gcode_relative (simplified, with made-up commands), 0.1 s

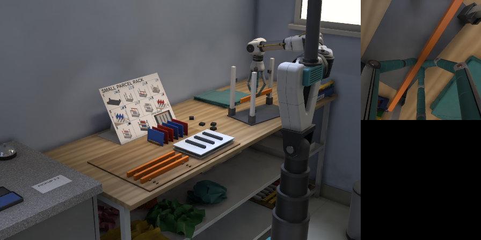R 572 -622 115, 0 0 -100, 100 -9 0, 5, tips 0 -15 198, 5 3 196, -5 3 196. Base. Camera -752 1661 945, 60 -72 -36, -77 -64 0

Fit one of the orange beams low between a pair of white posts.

G91 G1 X5.7 Y-2.0 Z-0.4 A-0.2 B-0.1 C-0.3 S21.5
